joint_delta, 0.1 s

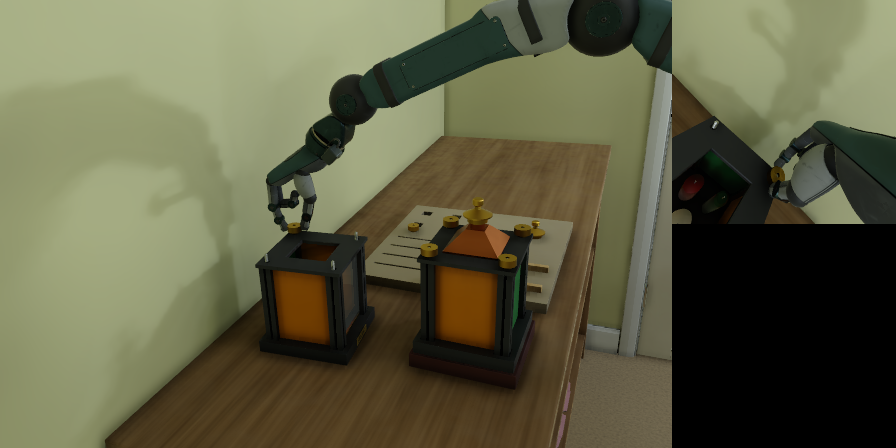R joints 42 62 53 29 0, 641 -505 956, 0 0 -100, 74 -67 0, 8, tips 10 30 125, 20 61 126, 7 44 70. Torso joints 662. Base. Camera 910 433 1353, -32 -87 -38, -93 37 -6

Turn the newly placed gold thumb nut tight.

R500499501500500492t508508497i496493497m500500499 B500500500
